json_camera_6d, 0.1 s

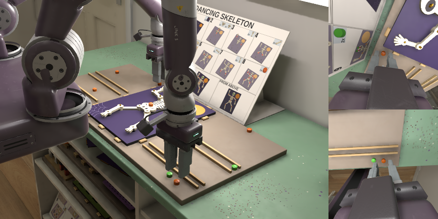R 30 131 949, -2 89 46, 70 34 -63, 30. L -15 -112 1451, -3 89 45, -62 34 -71, 26. Base. Camera 610, 2 -89 -46
{"right": {"position": [0.030, 0.131, 0.949], "rotation": [0.711, -0.313, 0.630, 0.703, 0.339, -0.625], "gripper": 0.030}, "left": {"position": [-0.015, -0.112, 1.451], "rotation": [0.784, 0.299, -0.543, -0.620, 0.340, -0.707], "gripper": 0.026}, "base": [0.000, 0.000, 0.000]}

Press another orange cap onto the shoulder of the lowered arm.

{"right": {"position": [0.030, 0.131, 0.949], "rotation": [0.711, -0.313, 0.630, 0.703, 0.339, -0.625], "gripper": 0.030}, "left": {"position": [-0.015, -0.100, 1.457], "rotation": [0.784, 0.298, -0.544, -0.620, 0.343, -0.706], "gripper": 0.026}, "base": [0.000, 0.000, 0.000]}
